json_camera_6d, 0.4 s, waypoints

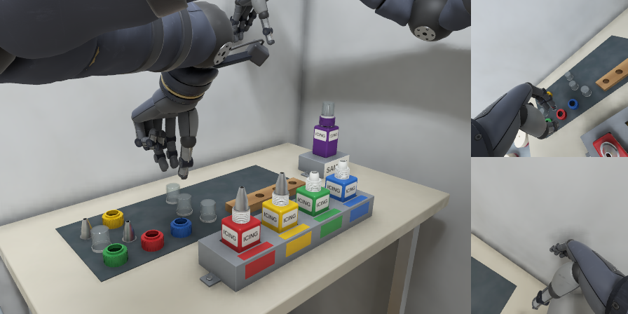R 34 -270 920, 0 94 34, -70 -25 67, 96, tips 15 -12 123, 21 106 124, 4 106 125, -13 107 122, -28 104 102. L -91 12 616, -1 94 34, 60 27 -75, 29, tips 15 -25 124, 24 -68 125, 7 -69 125, -10 -40 64, -21 -39 59. Camera 374, 0 -94 -34
{"right": {"position": [0.034, -0.270, 0.920], "rotation": [-0.716, 0.236, -0.657, -0.698, -0.247, 0.672], "gripper": 0.096, "thumb": [0.015, -0.012, 0.123], "index": [0.021, 0.106, 0.124], "middle": [0.004, 0.106, 0.125], "ring": [-0.013, 0.107, 0.122], "little": [-0.028, 0.104, 0.102]}, "left": {"position": [-0.091, 0.012, 0.616], "rotation": [0.797, -0.199, 0.571, 0.604, 0.271, -0.749], "gripper": 0.029, "thumb": [0.015, -0.025, 0.124], "index": [0.024, -0.068, 0.125], "middle": [0.007, -0.069, 0.125], "ring": [-0.010, -0.040, 0.064], "little": [-0.021, -0.039, 0.059]}}

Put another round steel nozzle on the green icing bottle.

{"right": {"position": [0.035, -0.270, 0.920], "rotation": [-0.716, 0.235, -0.657, -0.698, -0.247, 0.672], "gripper": 0.096, "thumb": [0.015, -0.012, 0.123], "index": [0.021, 0.106, 0.124], "middle": [0.004, 0.106, 0.125], "ring": [-0.013, 0.107, 0.122], "little": [-0.028, 0.104, 0.102]}, "left": {"position": [-0.184, 0.091, 0.683], "rotation": [0.872, -0.165, 0.460, 0.489, 0.303, -0.818], "gripper": 0.029, "thumb": [0.015, -0.025, 0.124], "index": [0.024, -0.069, 0.125], "middle": [0.007, -0.069, 0.125], "ring": [-0.010, -0.040, 0.066], "little": [-0.021, -0.039, 0.060]}}
